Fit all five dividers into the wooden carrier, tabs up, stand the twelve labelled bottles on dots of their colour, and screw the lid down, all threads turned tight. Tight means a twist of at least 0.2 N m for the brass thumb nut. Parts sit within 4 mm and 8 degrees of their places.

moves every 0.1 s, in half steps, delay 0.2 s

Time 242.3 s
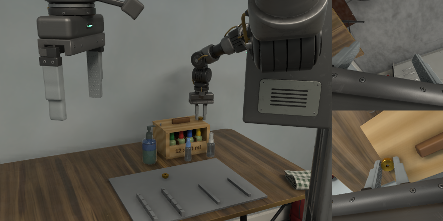C517 R538640663500600500401500484025e577540626 L468541378500600500478500402110e521452347

hold
R500500500500500500500
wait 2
R500500500500488500510e500492500
R500500500500472500500
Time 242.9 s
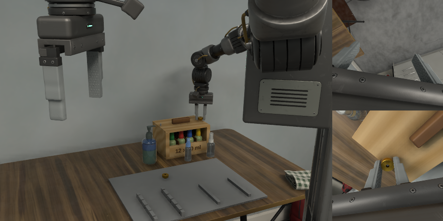C517 R538640663500600500401500515025e577541626 L468541378500600500478500402110e521452347

R500500500500440500500
R500500500500410500500
R500500500500394500500
R500500500500390500500
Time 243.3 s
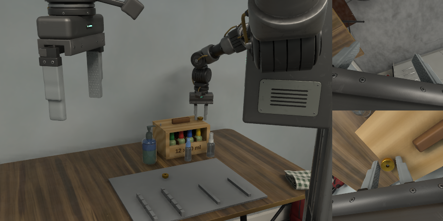C517 R538640663500600500400500494035e576540626 L468541378500600500478500402110e521452347

R500498500500390500500
R500498500500390500500
R500500500500392500500
R500500500500392500500
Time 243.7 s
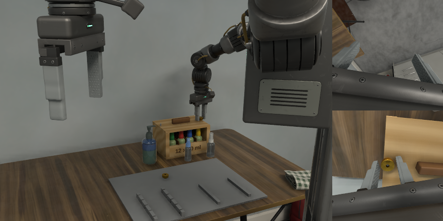C517 R538640663500600500433500426035e576539626 L468541378500600500478500402110e521452347

R500500500500390500500
R500498500500390500500e496486502
R502500500500390500500
R500498500500390500500
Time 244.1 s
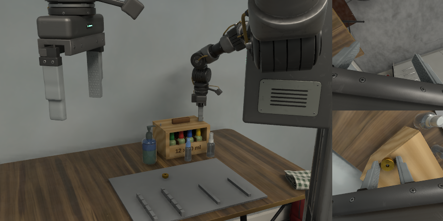C517 R538640663500600500505500400035e575537627 L468541378500600500478500402110e521452347

R502500498498390500500
R500498500500392500500
R500500500500392500500
R500500500500390500500
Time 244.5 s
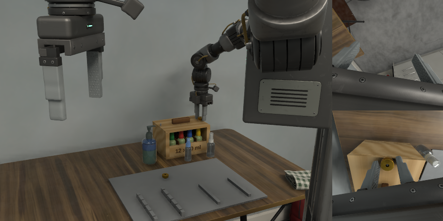C517 R538640662500600500574500432035e575535627 L468541378500600500478500402110e521452347

R500500500500392500500
R500498500500390500500
R500498500500390500500
R500500500498390500500e492488500
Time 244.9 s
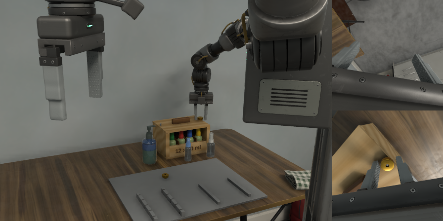C517 R538640663500600500600500503035e574535627 L468541378500600500478500402110e521452347

R500500500498392500500
R500500500500392500500
R502500500500390500500
R502500500500390502500
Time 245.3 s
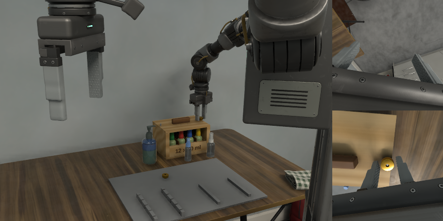C517 R538640663500600500568500573035e573533627 L468541378500600500478500402110e521452347

R500498500500390502500
R500498500500392500500
R500500500500392500500
R498500500498390500500
